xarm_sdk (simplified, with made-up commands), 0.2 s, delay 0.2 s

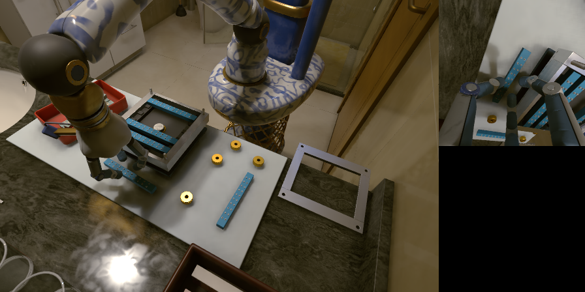R 610 81 51, -12 -2 -99, -98 -15 12, 29, tips 0 -22 147, 20 11 147, -19 11 147. Camera 722 414 481, -51 -39 -77, -65 76 4
arm.set_servo_cartesian([609.9, 81.3, 51.3, 173.0, 0.2, -81.2])
arm.set_gripper_position(172)
arm.move_thumb(0.0, -22.3, 146.8)
arm.move_index(19.7, 10.9, 146.6)
arm.move_middle(-19.5, 11.0, 146.8)

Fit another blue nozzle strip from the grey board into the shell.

arm.set_servo_cartesian([609.0, 83.0, 50.4, 173.1, 0.2, -81.5])
arm.set_gripper_position(174)
arm.move_thumb(0.0, -22.5, 146.9)
arm.move_index(19.1, 11.8, 146.1)
arm.move_middle(-19.6, 11.0, 146.8)
